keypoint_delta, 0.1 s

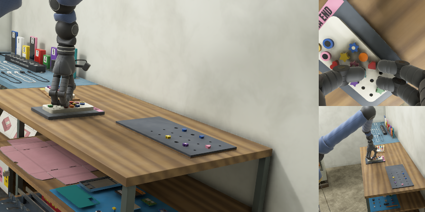R -299 391 1613, 0 100 1, -16 1 -99, 18, tips 0 -22 158, 15 18 160, -15 18 160. Base. Camera 429, 2 22 97, 100 -9 0

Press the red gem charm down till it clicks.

R502494497498502489500500498t500502500i500500500m500500500 B500500500
